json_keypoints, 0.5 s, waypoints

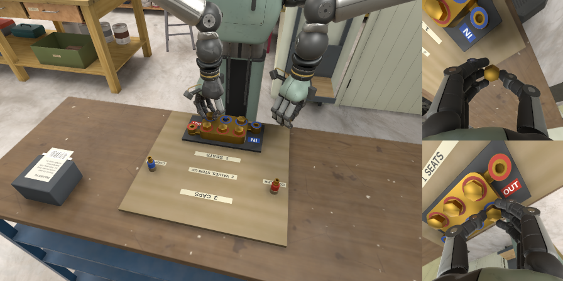R 367 -29 75, -1 0 -100, -54 -84 0, 22, tips 0 -18 144, 23 12 144, 0 21 147, -23 13 144. L 391 221 117, 5 -4 -100, -77 63 -7, 23, tips 0 19 145, 23 -15 145, 0 -21 147, -23 -13 145. Base. Camera 1013 140 618, -68 -18 -71, -24 97 -2
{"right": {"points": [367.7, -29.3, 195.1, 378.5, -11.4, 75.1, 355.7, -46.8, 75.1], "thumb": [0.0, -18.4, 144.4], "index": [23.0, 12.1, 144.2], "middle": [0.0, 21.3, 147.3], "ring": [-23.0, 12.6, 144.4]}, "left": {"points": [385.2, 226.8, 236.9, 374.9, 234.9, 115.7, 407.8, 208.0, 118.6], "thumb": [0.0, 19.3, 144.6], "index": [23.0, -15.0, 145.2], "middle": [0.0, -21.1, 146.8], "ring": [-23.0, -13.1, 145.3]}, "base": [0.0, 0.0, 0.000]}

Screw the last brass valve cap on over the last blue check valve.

{"right": {"points": [368.4, -31.0, 196.4, 381.4, -32.8, 76.4, 354.6, -28.2, 76.5], "thumb": [0.0, -8.4, 139.7], "index": [23.0, 11.9, 144.1], "middle": [0.0, 8.1, 143.2], "ring": [-23.0, 11.7, 144.4]}, "left": {"points": [385.4, 227.1, 237.1, 380.6, 230.7, 116.4, 402.5, 212.7, 118.3], "thumb": [0.0, 13.9, 142.4], "index": [23.0, -15.5, 145.0], "middle": [0.0, -12.1, 144.0], "ring": [-23.0, -13.4, 145.4]}, "base": [0.5, -0.9, -0.001]}
